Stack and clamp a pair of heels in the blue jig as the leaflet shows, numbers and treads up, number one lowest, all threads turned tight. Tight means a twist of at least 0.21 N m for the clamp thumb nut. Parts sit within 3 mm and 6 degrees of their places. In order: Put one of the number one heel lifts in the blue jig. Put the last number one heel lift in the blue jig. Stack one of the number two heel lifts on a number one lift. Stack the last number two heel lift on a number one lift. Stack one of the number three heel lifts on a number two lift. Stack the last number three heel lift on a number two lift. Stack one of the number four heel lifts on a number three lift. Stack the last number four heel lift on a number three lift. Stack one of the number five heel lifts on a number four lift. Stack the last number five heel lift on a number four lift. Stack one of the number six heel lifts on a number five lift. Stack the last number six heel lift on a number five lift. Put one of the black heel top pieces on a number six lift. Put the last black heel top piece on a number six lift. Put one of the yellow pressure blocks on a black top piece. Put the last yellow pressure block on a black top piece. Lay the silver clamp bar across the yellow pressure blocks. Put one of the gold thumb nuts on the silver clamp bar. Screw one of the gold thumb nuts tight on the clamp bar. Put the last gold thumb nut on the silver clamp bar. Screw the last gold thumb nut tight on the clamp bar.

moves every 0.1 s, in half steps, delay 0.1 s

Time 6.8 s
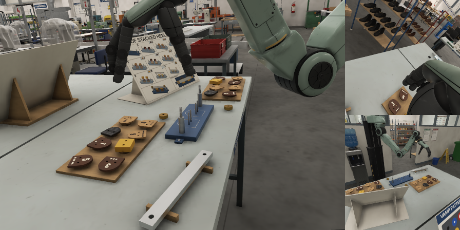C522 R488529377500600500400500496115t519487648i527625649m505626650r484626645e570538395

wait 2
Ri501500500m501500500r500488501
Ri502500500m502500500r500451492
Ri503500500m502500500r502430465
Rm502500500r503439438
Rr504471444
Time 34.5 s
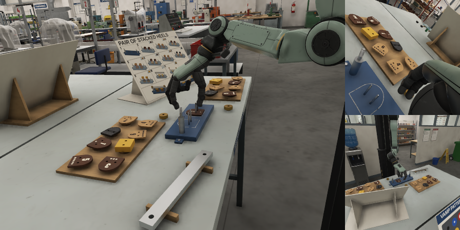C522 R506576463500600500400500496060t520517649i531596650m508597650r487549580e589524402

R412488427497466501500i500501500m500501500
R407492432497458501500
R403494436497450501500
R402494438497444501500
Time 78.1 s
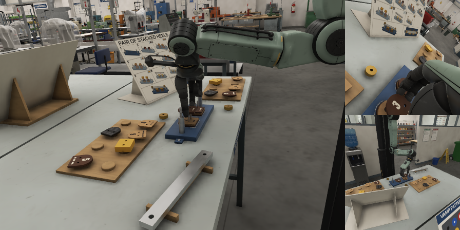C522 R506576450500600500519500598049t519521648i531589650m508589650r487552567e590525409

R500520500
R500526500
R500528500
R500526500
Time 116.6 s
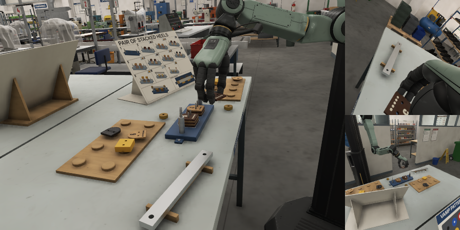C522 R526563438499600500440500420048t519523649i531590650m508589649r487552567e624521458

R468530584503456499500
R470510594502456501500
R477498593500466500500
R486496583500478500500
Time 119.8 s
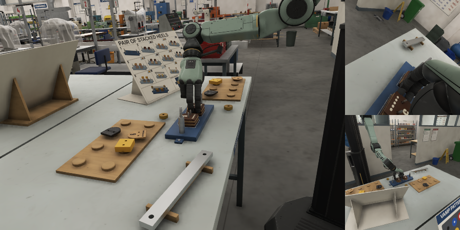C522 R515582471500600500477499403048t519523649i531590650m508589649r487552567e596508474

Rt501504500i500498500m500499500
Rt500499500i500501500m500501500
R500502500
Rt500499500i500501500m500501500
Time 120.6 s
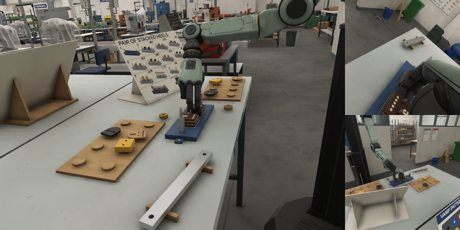C522 R515582471499600500477500403054t519520649i531594650m508592650r487552567e596508474

Rr500498504
Ri500499500r500497507
Rr500497508
Rt501500500r500499507
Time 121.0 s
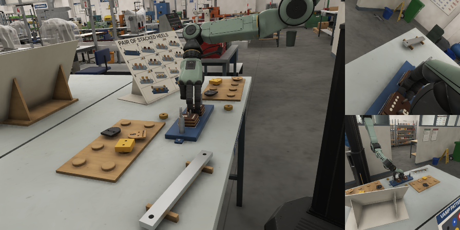C522 R515582471499600500477500403056t519519649i531594650m508593650r487549573e596508474

Rr500500505
hold
R502496501500502500500t500498500i500501500m500502500r500500502
R508476501501508498500t500497500i500503500m500503500
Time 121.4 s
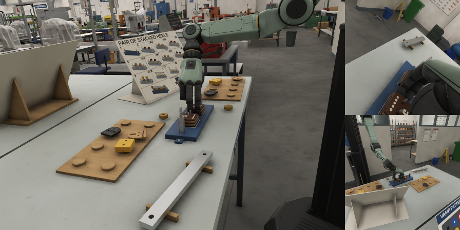C522 R515582471499600500477500403056t519519649i531594650m508593650r487549579e596508474

R518458503499516497500m500503500
R535458509501524498500
R550466515500530500500
R557472518498532499500
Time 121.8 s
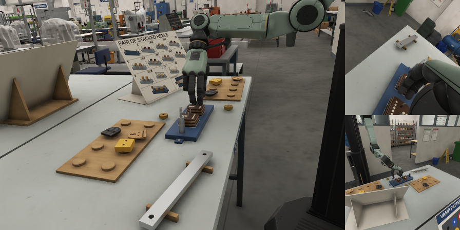C522 R521574473500600500463500407061t519516649i531596650m508596650r487549579e604513472

R570480535498538499500
R587492555501544498500
R590502574501540498500
R582510588500532500500
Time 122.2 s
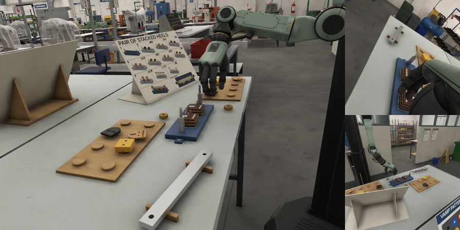C522 R537571482500600499437500422061t519516649i531597650m508597650r487549579e624521468

R569518597501524498500
R557522605501518498500
R548520610501514498500
R545516613501510498500
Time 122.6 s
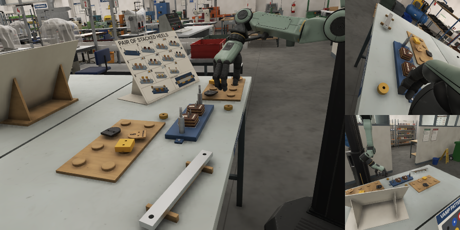C522 R552574504499600499425499434061t519516649i531597650m508597650r487549579e634523469

R542512614501508498500
R540506615503508497500
R540500615503510497500
R537494616501512498500
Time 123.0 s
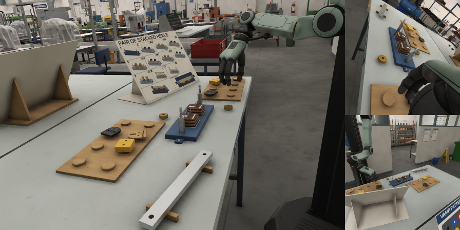C522 R562576532500600499420499440061t519516649i531597650m508597650r487549579e631519484

R537488616501512498500
R538482614503512499500
R539480613503516499500
R539482613503518499500
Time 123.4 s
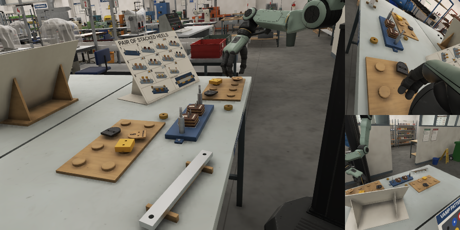C522 R570573555500600499415499448061t519516649i531597650m508597650r487549579e629514496

R533498601503518499500
R526516585503518499500
R519528556503514499500
R510534526502510501500
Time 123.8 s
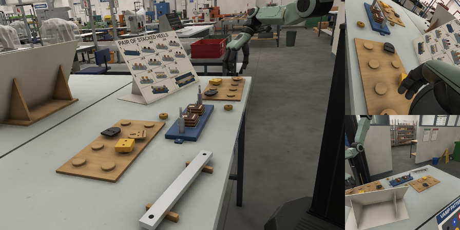C522 R577575577500600499408500461061t519516649i531597650m508597650r487549579e630504514

R502526505
R500510500
hold
hold
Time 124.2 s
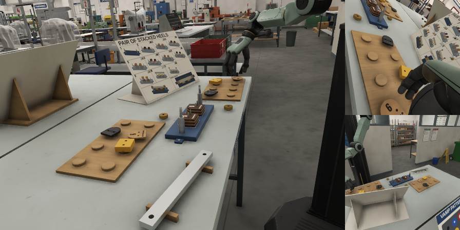C522 R577579578500600499407499463061t519516649i531597650m508597650r487549579e630503515

R499512497501500498500
R500524496
R499528497
R500526500
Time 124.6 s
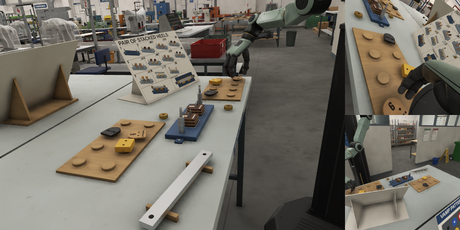C522 R577582577501600499407500463061t519516649i531597650m508597650r487549579e630503515

R500522500
R500516500t500503500i500498500m500498500
R500508500t500506500i500495500m500495500
R500504500t500509500i500491500m500492500
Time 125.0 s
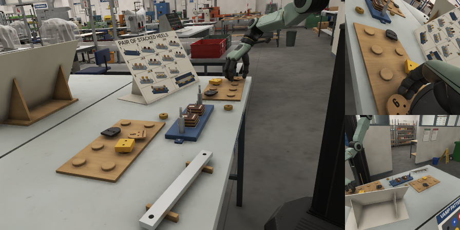C522 R577587577501600499407500463059t519517649i531596650m508596650r487549579e629501517

Rt500510500i500490500m500490500
Rt500502500i500499500m500499500
Rt501506499i500498499m500499499r500500498
Rt501512497i499496498m500497498r500500496
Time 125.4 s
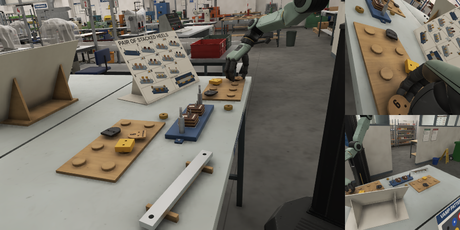C522 R577587577500600500407500463048t519522649i531590650m508589650r487549579e629501517

R501496498500502500500t501514497i499493498m500495498
R498480495500506500500t501515498i499491499m500492499r500500496
R497462488500510500500t501514498r500500497
R491460475500516500500r500500497
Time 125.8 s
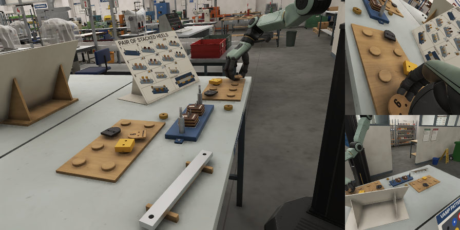C522 R577584577501600500406500466045t519525649i531589650m508589649r487549575e630503515

R488466462500520500500r500501497
R487468455500520500500r500501497
R485472450500524500500
R480476441500530500500r500501497
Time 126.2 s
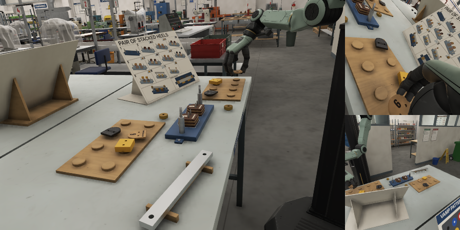C522 R574576568501600500402501480045t519525649i531589650m508589650r487550571e633512501

R479478432500532500500
R480478426499536502500
R478474419499540502500r500501498
R479472412498544499500
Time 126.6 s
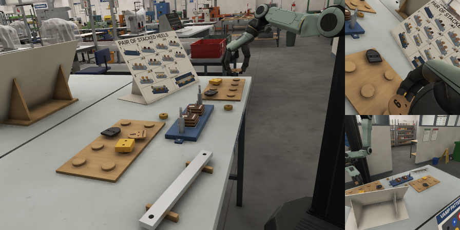C522 R570571553500600500400500507045t519525649i531589650m508589650r487551568e637520482

R478470405498544499500
R477468401499542502500
R478468399499538502500
R478468399500532500500
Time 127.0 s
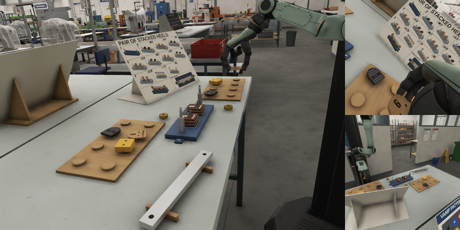C522 R565564532500600500408501539045t519525649i531589650m508589650r487551567e645524461

R482474411500526500500
R487484435499522502500
R491492461497516501500
R496498485
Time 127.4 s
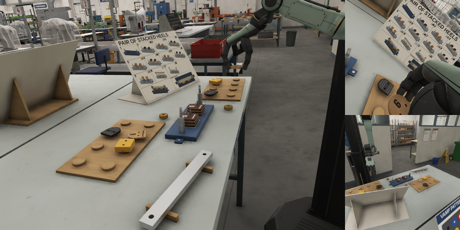C522 R561559515500600500417500556045t519525649i531589650m508589650r487551567e654525452

R499500497
hold
R500500500
B502500499
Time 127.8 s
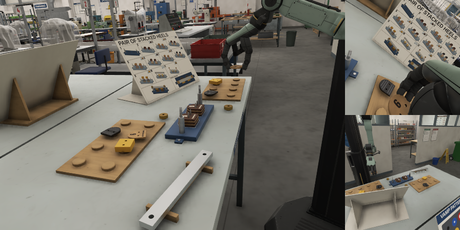C522 R561558514500600499418501558045t519525649i531589650m508589650r487551567e655525451

B510500496
B520500490
B530500485
B538499481
